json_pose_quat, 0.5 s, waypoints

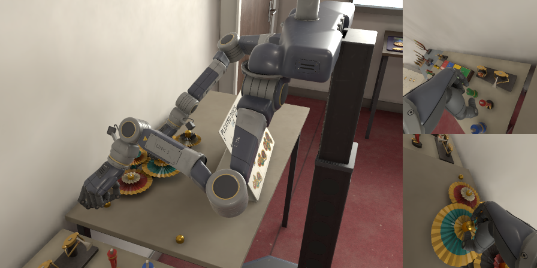R 504 29 865, -1 0 -100, 69 73 0, 17, tips 17 24 107, 17 70 108, 6 43 74, -10 40 66, -21 39 59. L 443 481 1003, -1 0 -100, -54 -84 0, 19, tips 16 -23 107, 17 -71 108, 6 -43 74, -10 -40 66, -21 -39 59. Base. Camera -148 1166 1735, 34 -79 -50, -92 -40 0
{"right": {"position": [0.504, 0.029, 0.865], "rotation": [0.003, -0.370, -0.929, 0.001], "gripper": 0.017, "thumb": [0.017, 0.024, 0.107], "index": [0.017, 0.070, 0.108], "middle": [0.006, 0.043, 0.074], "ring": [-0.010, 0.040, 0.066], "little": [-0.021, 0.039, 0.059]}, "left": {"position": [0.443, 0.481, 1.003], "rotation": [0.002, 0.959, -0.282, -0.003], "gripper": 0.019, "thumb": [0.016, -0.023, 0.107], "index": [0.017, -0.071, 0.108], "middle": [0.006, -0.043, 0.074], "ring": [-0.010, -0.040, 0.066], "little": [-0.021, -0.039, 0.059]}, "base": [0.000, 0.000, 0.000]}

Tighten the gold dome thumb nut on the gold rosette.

{"right": {"position": [0.505, 0.028, 0.866], "rotation": [-0.001, -0.394, -0.919, 0.002], "gripper": 0.000, "thumb": [0.017, 0.034, 0.104], "index": [0.019, 0.062, 0.105], "middle": [0.006, 0.043, 0.071], "ring": [-0.010, 0.040, 0.062], "little": [-0.020, 0.039, 0.056]}, "left": {"gripper": 0.020, "index": [0.017, -0.072, 0.108], "middle": [0.006, -0.044, 0.073]}, "base": [0.000, -0.001, 0.000]}
